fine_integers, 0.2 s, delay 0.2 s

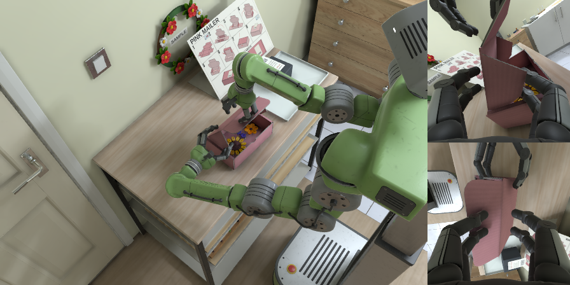R 520 23 228, 18 0 -98, 98 -1 18, 40, tips 18 -25 146, 18 30 147, -18 30 147, -18 -28 146. L 551 93 131, 7 -99 -8, -80 0 -60, 67, tips 19 43 146, 18 -40 147, -18 -41 147, -18 40 147. Base. Camera -13 676 1265, 41 -40 -82, -77 -64 -8
51971,2274,22811,21365,21212,1934,3969,1813,-2536,14558,1842,3033,14703,-1842,2994,14695,-1842,-2846,14606,55078,9282,13097,9386,-17385,16527,6741,1871,4291,14636,1842,-4050,14651,-1842,-4126,14690,-1842,3999,14714,0,0,0

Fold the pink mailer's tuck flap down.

51671,2292,18486,21382,21235,1819,4666,1915,-3271,14665,1842,3047,14696,-1842,3008,14689,-1842,-3606,14709,54985,9365,12525,9258,-17425,16643,6427,1849,3895,14656,1842,-4036,14653,-1842,-4184,14690,-1842,5209,14526,-6,7,1
